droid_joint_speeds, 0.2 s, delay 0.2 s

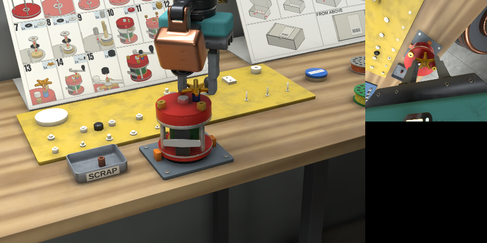R joints -28 -1 106 0 75 -91, 574 278 131, 0 0 -100, -87 -48 0, 41. Base. Camera -62 898 515, 66 -60 -45, -69 -73 -3

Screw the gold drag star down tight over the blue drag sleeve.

[-0.01, 0.00, 0.01, -0.01, -0.01, 2.00, 0.67, 0.000, 0.000, 0.00]
